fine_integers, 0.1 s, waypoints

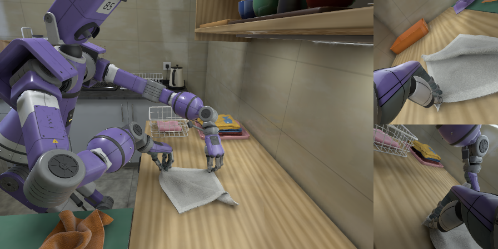R 411 -79 38, 13 8 -99, 84 51 15, 0, tips 16 37 125, 22 52 126, 4 49 125, -13 47 122. L 605 -74 23, 0 0 -100, -21 98 0, 0, tips 16 -38 125, 22 -53 126, 2 -49 125, -13 -47 122. Base. Camera 449 -821 528, 6 92 -38, 100 -5 4
41122,-7890,3761,14989,26686,1994,0,1629,3727,12532,2161,5214,12622,431,4936,12548,-1274,4731,12153,60528,-7413,2252,3385,-31224,-22,0,1557,-3823,12499,2186,-5264,12636,171,-4943,12481,-1251,-4675,12181,0,0,0

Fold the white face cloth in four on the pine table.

41092,-7874,3784,15103,26625,1974,0,2054,8117,9951,1818,2309,11106,512,3633,11780,-1274,4725,12153,60475,-7214,2988,3402,-31225,-8,0,2101,-8086,10033,1784,-2351,11132,489,-3879,11809,-1252,-4678,12185,8,7,0
